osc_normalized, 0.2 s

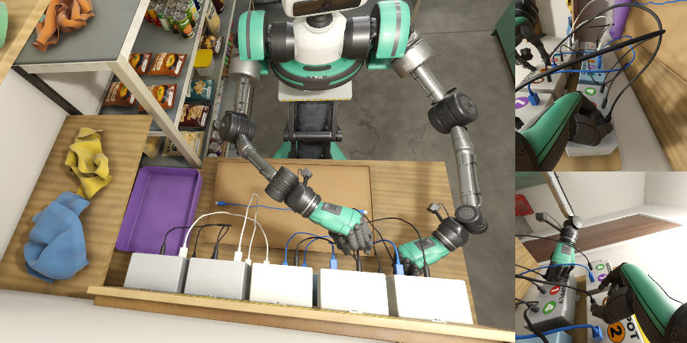R 667 81 384, 67 36 -65, -3 88 47, 16, tips 15 25 125, 15 69 125, 7 43 74, -10 40 66, -22 39 60. L 705 230 212, 71 -12 -70, -5 97 -22, 0, tips 26 -39 123, 16 -56 125, 7 -45 63, -10 -43 56, -22 -42 51. Base. Camera 770 -41 1034, -40 -16 -90, -9 99 -14

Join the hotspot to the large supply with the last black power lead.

[0.000, 0.000, 0.000, 0.000, 0.000, 0.000, 0.67, 0.000, 0.000, 0.000, 0.000, 0.000, 0.000, 0.000, 0.000, 0.000, 0.000, 0.000, 0.000, 0.000, 0.000, 0.000, -0.042, -0.003, 0.013, 0.000, 0.000, 0.000, 1.00, -0.005, 0.048, 0.044, -0.010, -0.044, 0.046, 0.000, 0.000, 0.000, 0.000, 0.000, 0.000, 0.000, 0.000, 0.000, 0.000, 0.000, 0.000]
